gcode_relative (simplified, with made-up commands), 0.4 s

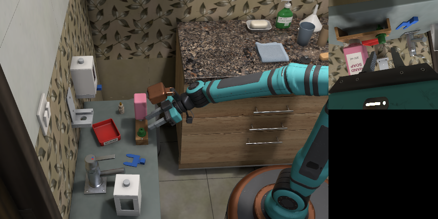R 660 -33 97, 78 39 -49, -45 89 0, 42. Camera 365 931 1202, 17 -68 -72, -97 -24 0

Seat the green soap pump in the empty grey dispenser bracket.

G91 G1 X16.3 Y7.9 Z-17.7 A-1.0 B1.5 C0.0 S37.7
